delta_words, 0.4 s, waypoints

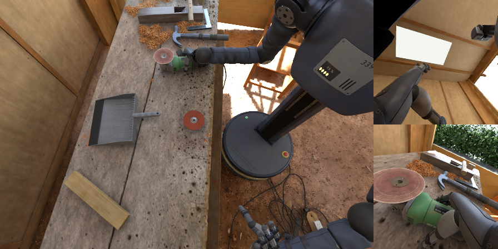R -28 775 679, -34 94 1, -11 -5 99, 96, tips 15 -13 123, 21 106 124, 4 107 126, -12 107 122, -28 104 102. L 163 539 -30, -48 -21 85, -10 98 18, 96, tips 15 36 106, 21 -129 107, 4 -130 108, -13 -131 104, -30 -124 84. Camera 793, -1 92 38, 100 1 0

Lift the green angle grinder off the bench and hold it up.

R down 6 tipaway 0t500501500i500500500m500499500r500501499l500500500 L right 0 tipright 1t499501500i500500500m500500500r500500500l500499499
